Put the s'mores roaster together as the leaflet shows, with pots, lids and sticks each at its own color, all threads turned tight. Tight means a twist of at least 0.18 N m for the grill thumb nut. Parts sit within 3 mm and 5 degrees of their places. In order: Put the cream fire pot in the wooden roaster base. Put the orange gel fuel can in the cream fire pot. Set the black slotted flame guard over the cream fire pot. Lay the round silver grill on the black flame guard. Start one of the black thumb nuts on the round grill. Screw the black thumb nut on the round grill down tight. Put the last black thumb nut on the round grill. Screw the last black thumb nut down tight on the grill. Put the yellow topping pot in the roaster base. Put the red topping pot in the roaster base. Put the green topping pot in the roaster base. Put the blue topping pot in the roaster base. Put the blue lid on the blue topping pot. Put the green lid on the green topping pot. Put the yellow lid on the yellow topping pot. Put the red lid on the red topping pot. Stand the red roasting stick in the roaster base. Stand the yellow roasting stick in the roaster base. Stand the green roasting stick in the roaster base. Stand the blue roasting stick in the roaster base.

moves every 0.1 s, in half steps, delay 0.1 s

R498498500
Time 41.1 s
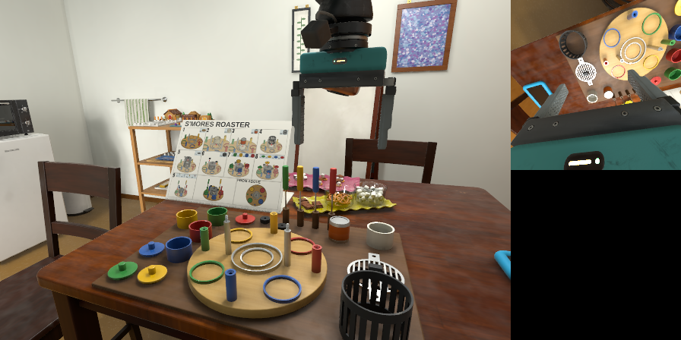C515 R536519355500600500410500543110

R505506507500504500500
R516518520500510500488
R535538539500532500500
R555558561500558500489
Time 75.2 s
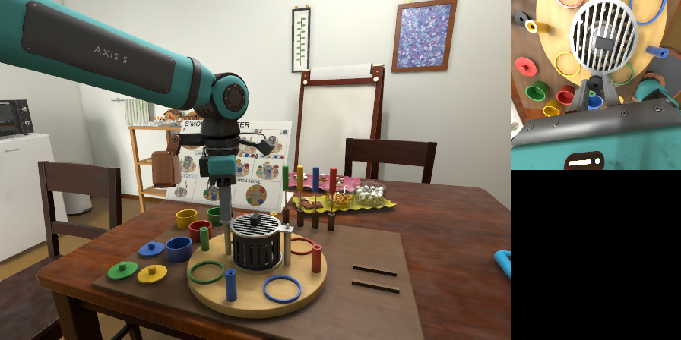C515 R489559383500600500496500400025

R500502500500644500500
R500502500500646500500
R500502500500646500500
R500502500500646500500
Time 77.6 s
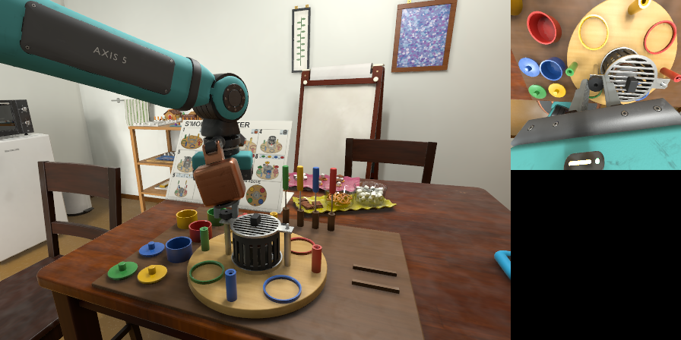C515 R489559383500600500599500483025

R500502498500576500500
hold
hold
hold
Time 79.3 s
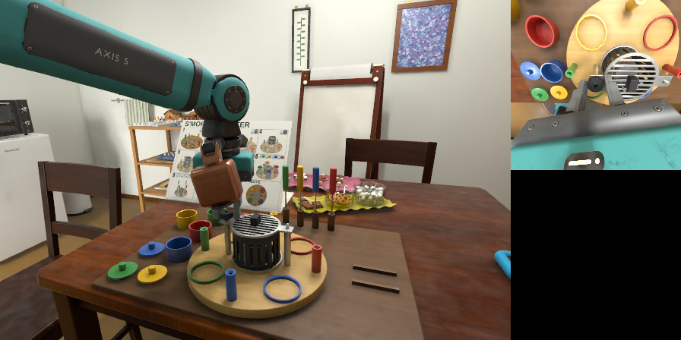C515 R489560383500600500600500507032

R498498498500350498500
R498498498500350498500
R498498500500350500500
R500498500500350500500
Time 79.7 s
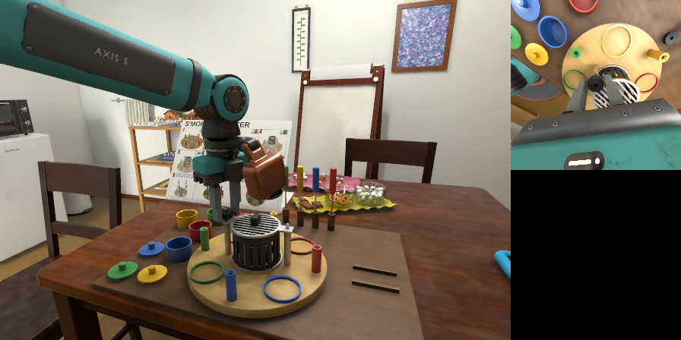C515 R489560383500600500569500572032

R500496500500350500500
R498496498502350500500
R498496498502352500500
R498498498502352500500
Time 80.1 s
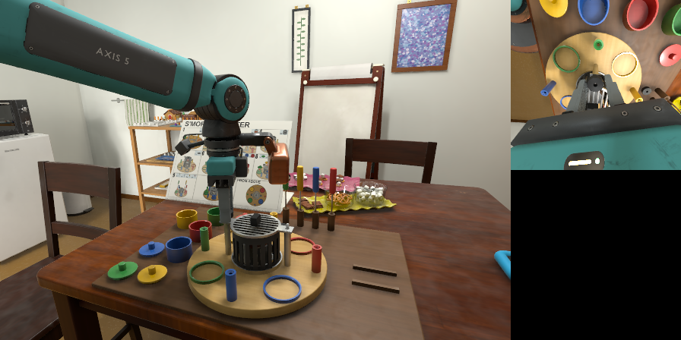C515 R490560383500600499493501600032

R498498498500350500500
R498498498500350500500
R498498498500350500500
R500498500500350500500
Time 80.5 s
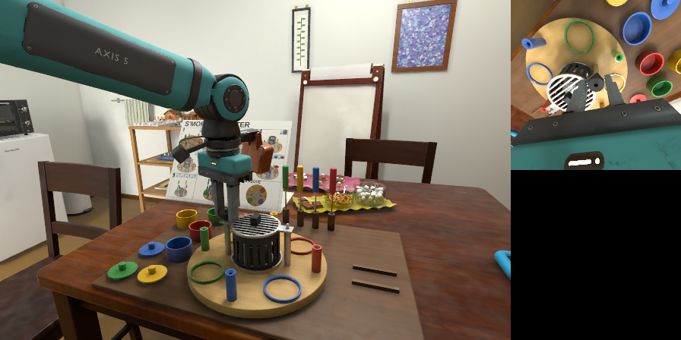C515 R489560383500600500422500562032

R500498500500350500500
R500498500500350500500
R498498498500352500500
R498498498500352500500
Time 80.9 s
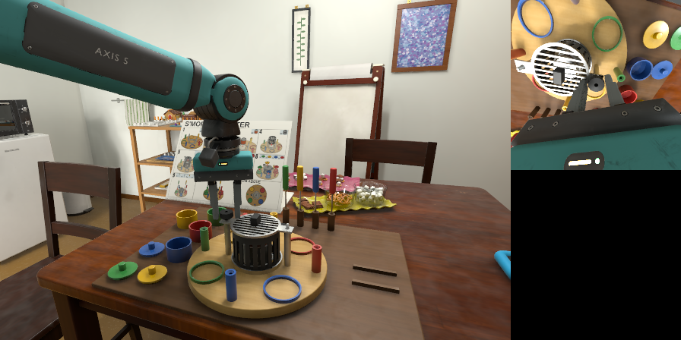C515 R490560383500600500401500483032

R498498498500352500500
R500498500500350502500
R500498500500350502500
R500498500500354500500
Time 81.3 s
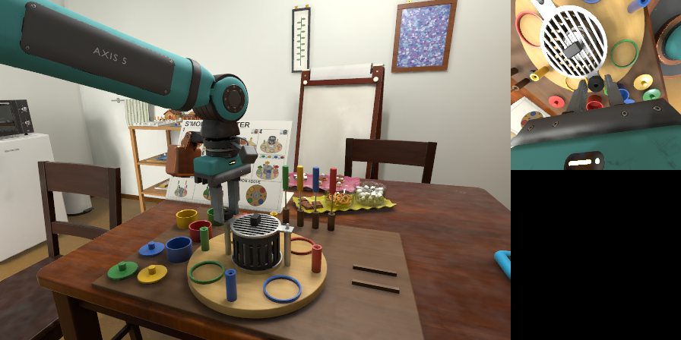C515 R489560383501600500446500416032

R498498498500386500500
R498496498500424500487
R498498498500462500500
hold
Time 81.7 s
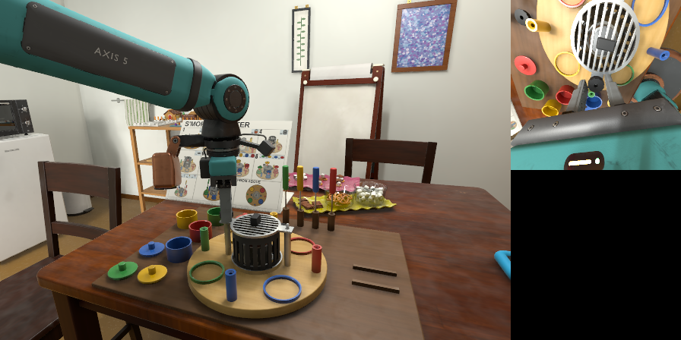C515 R489560383500600500511500401031

hold
hold
R498498498500516500500
R498498498500538500490
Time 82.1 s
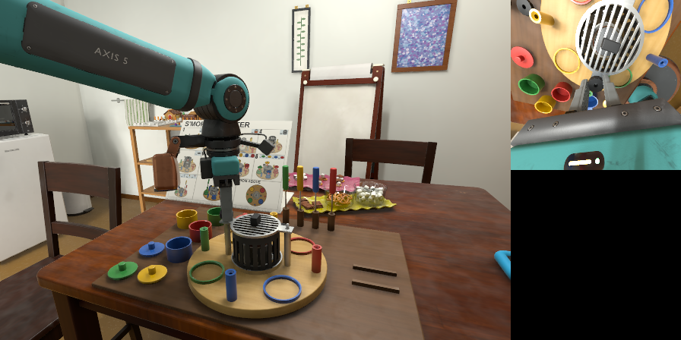C515 R489560383500600500518500402025

R498498498500576500500
R498498498500608500500
R498498500500630500500
R498498500500640500500
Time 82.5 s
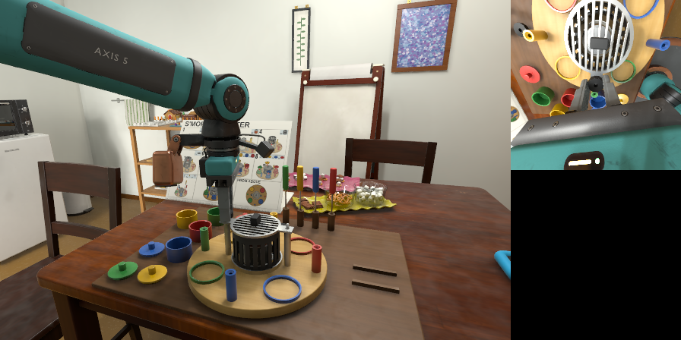C515 R489560383500600500485500401025

R498498500500644500500
R500498500500644500500
R500498500500644500500
R500498500500644500500
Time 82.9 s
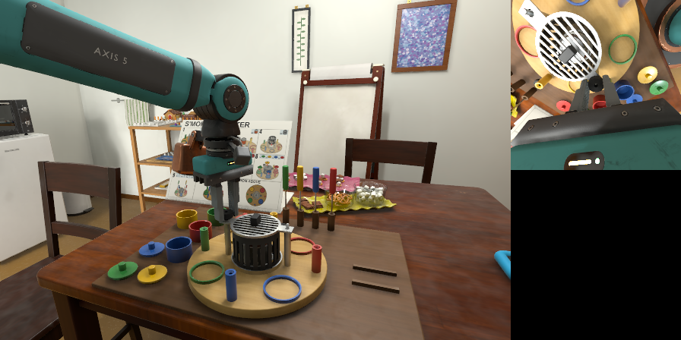C515 R489560383500600500419500441025

R500498500500644500500
R500498500500646500500
R500498500500646500500
R500498500500646500500
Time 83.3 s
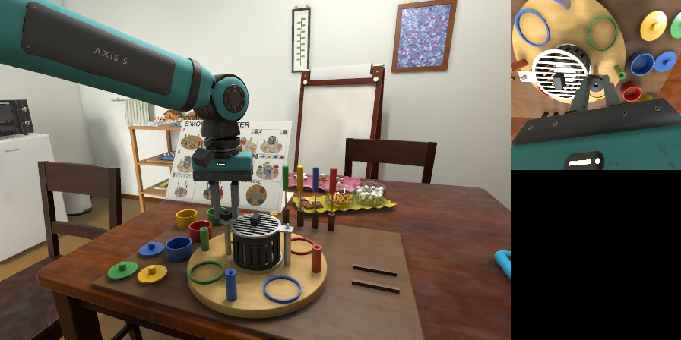C515 R489560383500600500401500517025

R500498500500644500500
R500498500500644500500
R502498500500644498500
R502498500500644498500
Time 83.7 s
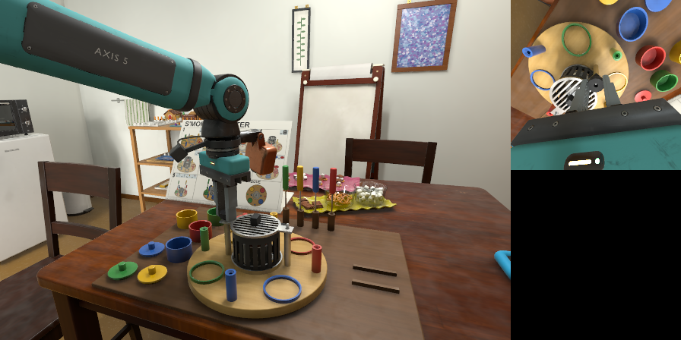C515 R489560383500600500444500583025

R502498500500644498500
R502498500500644498500
R502498498500646498500
R502498498500646498500
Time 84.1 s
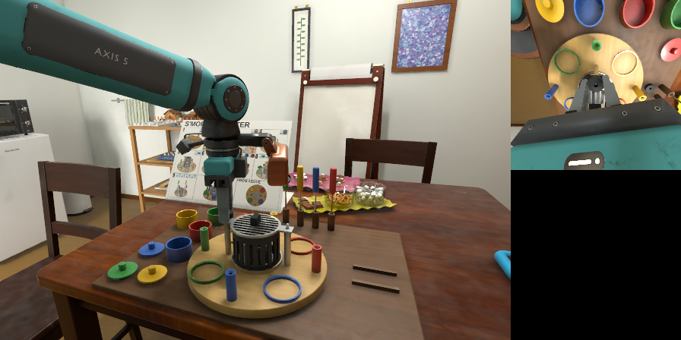C515 R489560383500600500531500595025

R502498498500646498500
R502498498500644500500
R500498498500644500500
R500498498500644500500
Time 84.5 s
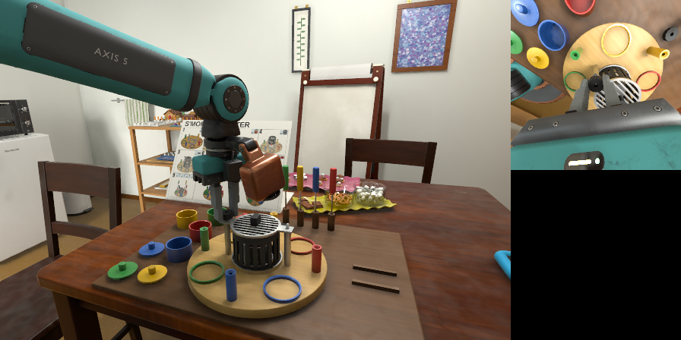C515 R489560383500600500590500543025

R500498498500644500500
R500498498500644500500
R500498498500622500500
R500498498500578500500
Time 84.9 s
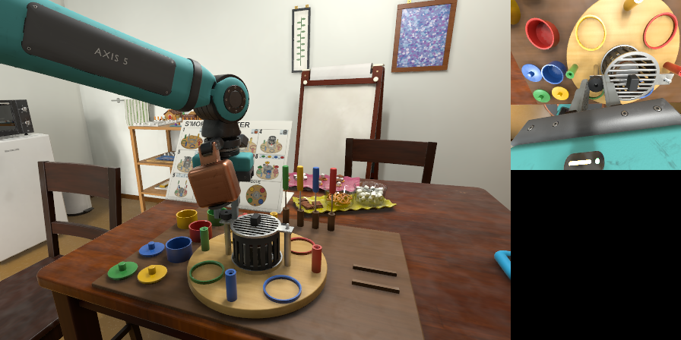C515 R489560383500600500594500465025

hold
hold
hold
hold
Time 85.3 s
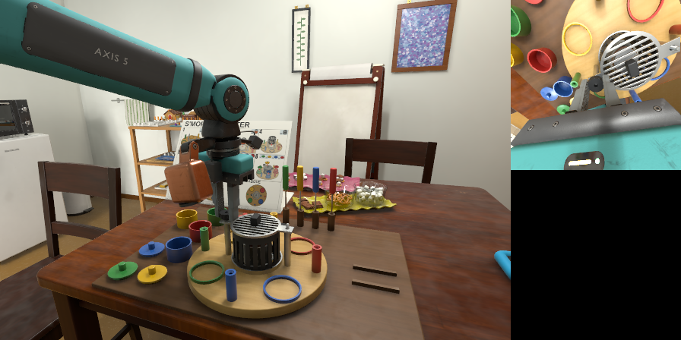C515 R489560383500600500583500444025

R500498498500502500510
R500498498500500500508
hold
hold
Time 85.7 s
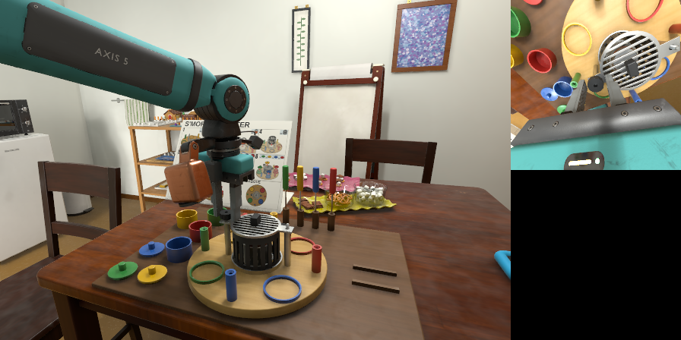C515 R490560383500600500583500443033

R498498498500498500500
R498498498500482500500
R498498498500458500500
R498498500500420498500
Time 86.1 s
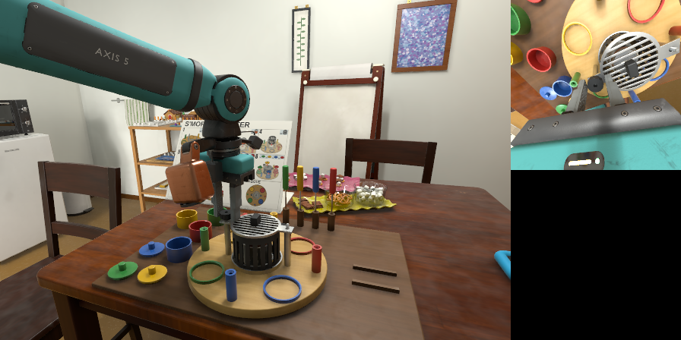C515 R490560383500600500585500447033

R498498500500386498500
R498498500500364498500
R498498498500354500500
R498498498500352500500
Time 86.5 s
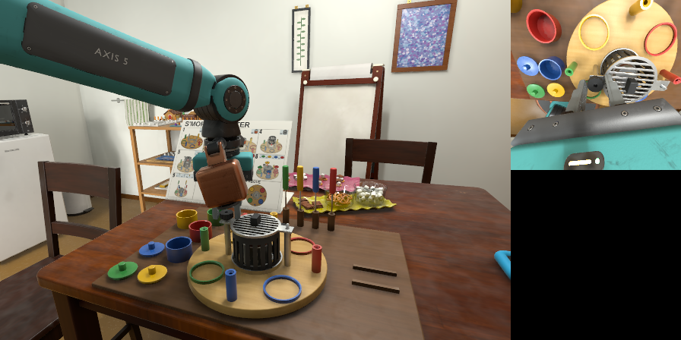C515 R490560383500600500600500506033

R498498498500350500500
R498498498500350498500
R498498498500350498500
R498498500500352498500
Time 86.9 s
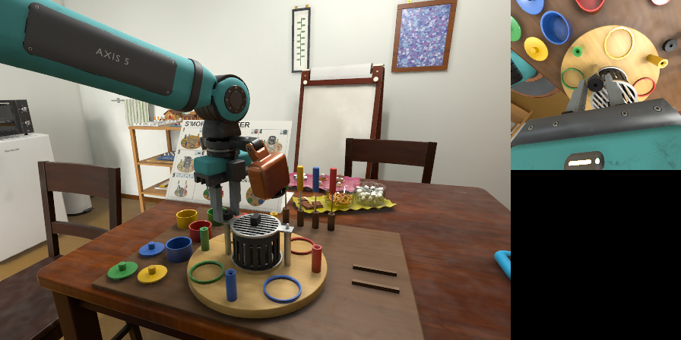C515 R489560383500600500563500578033

R498498500500352500500
R500498500500350500500
R500498498500350500500
R500496498502350500500
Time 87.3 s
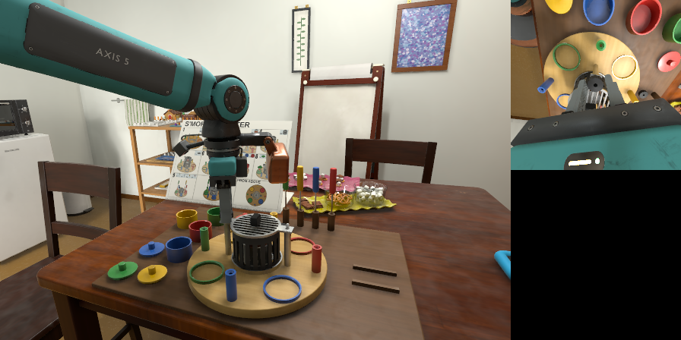C515 R490560383500600499475501597033

R498496498502350500500
R498498498502350500500
R498498498500350500500
R498498498500352500500
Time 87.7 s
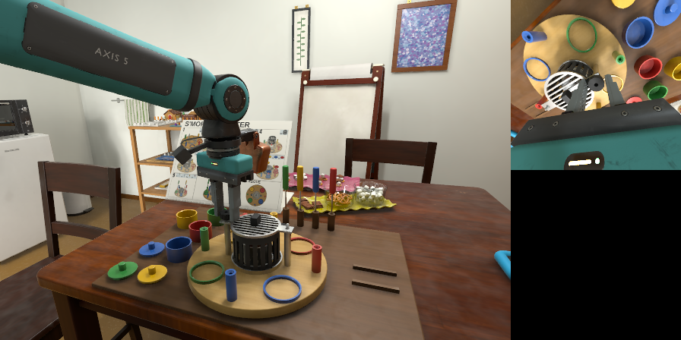C515 R490560383500600500417500555033

R498498500500352500500
R498498500500352500500
R498498500500350500500
R500498498500350500500
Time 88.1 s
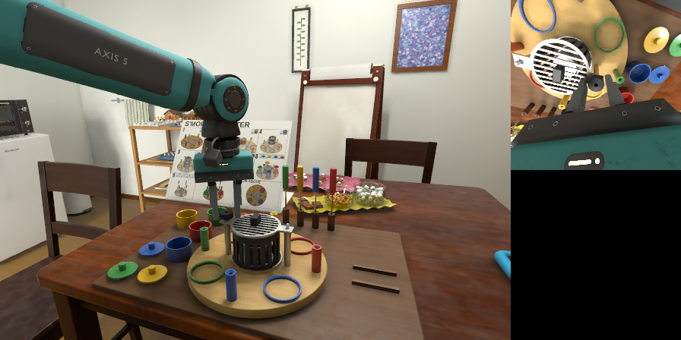C515 R489560383500600500403500476033

R500498498500350500500
R500498498500350500500
R498498500500350500500
R498498500500354500500
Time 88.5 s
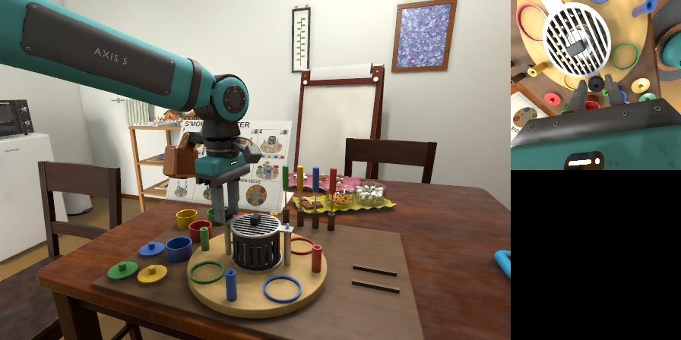C515 R490560383500600500453500412033

R498498498498382500500
R498498498498420500486
R498498498498458500500
R498498500500482500500
